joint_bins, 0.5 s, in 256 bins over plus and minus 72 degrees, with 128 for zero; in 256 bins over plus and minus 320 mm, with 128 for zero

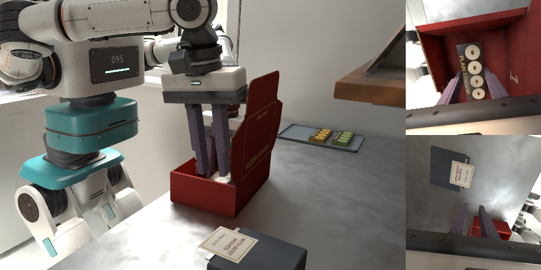R joints 114 31 -111 51 -65 89 -75, 621 -290 167, 11 11 -99, -99 -4 -11, 28. L joints 106 -4 -117 61 -62 75 -30, 518 -36 22, 0 0 -100, 100 4 0, 54. Torso joints 301. Base. Camera 878 -794 404, -46 83 -30, 87 49 3

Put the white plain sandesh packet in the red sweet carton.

128 128 128 128 128 128 128 56 127 128 128 128 127 127 128 132 128 128 128 128
